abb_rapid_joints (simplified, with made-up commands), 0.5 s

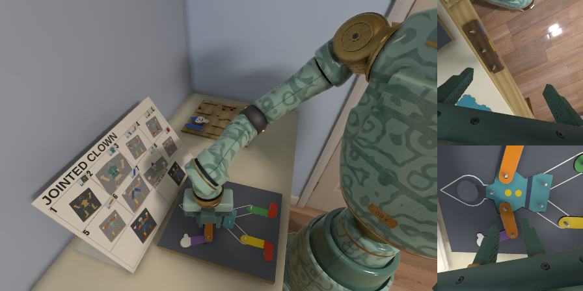R joints 37 30 -34 99 92 -135 28, 466 -234 60, 0 1 -100, -84 54 0, 34. L joints 106 32 -111 115 -114 86 -124, 412 120 177, 0 0 -100, 0 100 0, 110. Torso joints 337. Base. Camera 596 7 603, -39 -61 -69, -85 53 1
T_ROB_R: MoveAbsJ [36.8,29.9,-33.8,98.8,92.1,-135.0,28.2], v10, fine, tool0;
T_ROB_R: g_MoveTo 34.2;
T_ROB_L: MoveAbsJ [106.3,32.4,-110.7,114.9,-114.2,86.1,-124.2], v10, fine, tool0;
T_ROB_L: g_MoveTo 110.0;
Set_torso [337.2];
Set_base [0.0,0.0,0.0];

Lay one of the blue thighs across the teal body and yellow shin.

T_ROB_R: MoveAbsJ [21.8,45.5,-24.4,115.9,97.5,-131.7,32.2], v300, fine, tool0;
T_ROB_L: MoveAbsJ [106.4,32.5,-110.7,114.9,-114.2,86.2,-124.2], v10, fine, tool0;
Set_base [0.0,0.1,0.0];
